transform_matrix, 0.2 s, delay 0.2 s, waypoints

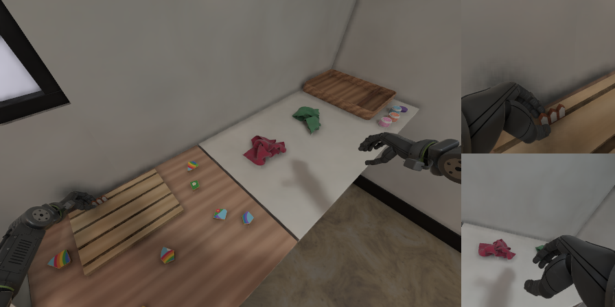R 542 -338 303, 25 29 -92, 95 11 30, 29, tips 12 18 105, 18 61 106, 3 60 105, -10 61 102, -23 62 92. L 460 560 42, 35 -36 -86, -77 -64 -5, 18, tips 12 -22 104, 18 -52 106, 4 -53 105, -10 -53 102, -23 -55 92. Base. Camera 133 7 704, 69 6 -72, 9 -100 0
right matrix: -0.192 0.948 0.254 0.542 0.950 0.115 0.290 -0.338 0.246 0.297 -0.923 0.303; gripper: 0.029; thumb: 0.012 0.018 0.105; index: 0.018 0.061 0.106; middle: 0.003 0.060 0.105; ring: -0.010 0.061 0.102; little: -0.023 0.062 0.092
left matrix: 0.531 -0.770 0.353 0.460 -0.685 -0.636 -0.357 0.560 0.499 -0.052 -0.865 0.042; gripper: 0.018; thumb: 0.012 -0.022 0.104; index: 0.018 -0.052 0.106; middle: 0.004 -0.053 0.105; ring: -0.010 -0.053 0.102; little: -0.023 -0.055 0.092
base: 0.000 0.000 0.000

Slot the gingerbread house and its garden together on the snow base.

right gripper: 0.030; thumb: 0.013 0.018 0.104
left matrix: 0.524 -0.778 0.347 0.466 -0.693 -0.626 -0.357 0.555 0.495 -0.054 -0.867 0.041; gripper: 0.004; thumb: 0.013 -0.029 0.104; index: 0.018 -0.043 0.106; middle: 0.004 -0.045 0.105; ring: -0.010 -0.045 0.102; little: -0.023 -0.047 0.092
base: 0.000 0.000 -0.001
